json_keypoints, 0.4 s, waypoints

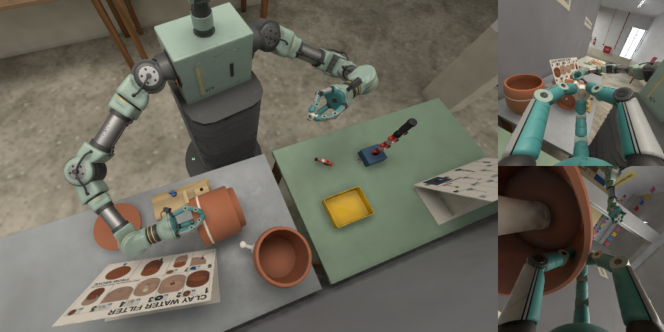R 476 -269 195, 10 100 1, 0 -1 100, 9, tips 0 -18 146, 6 7 142, -8 7 143. L 412 185 406, 16 -99 1, -71 -11 70, 19, tips 0 17 146, 12 -8 147, -19 -11 145. Base. Camera 680 -216 1008, -33 21 -92, 48 88 3
{"right": {"points": [463.8, -388.1, 194.0, 475.7, -268.6, 180.3, 475.7, -268.8, 209.1], "thumb": [0.0, -17.9, 146.5], "index": [6.0, 6.8, 142.0], "middle": [-7.7, 6.7, 143.3]}, "left": {"points": [392.8, 303.4, 404.7, 397.9, 182.9, 419.4, 425.5, 187.0, 392.0], "thumb": [0.0, 16.7, 146.3], "index": [11.8, -8.4, 147.0], "middle": [-18.7, -10.7, 145.4]}, "base": [0.0, 0.0, 0.000]}

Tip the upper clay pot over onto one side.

{"right": {"points": [463.7, -387.6, 192.7, 475.5, -268.1, 165.8, 475.6, -268.2, 220.5], "thumb": [0.0, -26.2, 146.2], "index": [21.1, 12.2, 145.5], "middle": [-21.5, 13.0, 145.6]}, "left": {"points": [393.0, 303.9, 404.5, 403.6, 184.1, 414.0, 420.3, 186.6, 397.3], "thumb": [0.0, 8.1, 143.1], "index": [0.5, -1.4, 140.6], "middle": [-8.6, -4.6, 140.5]}, "base": [0.0, 0.1, 0.000]}
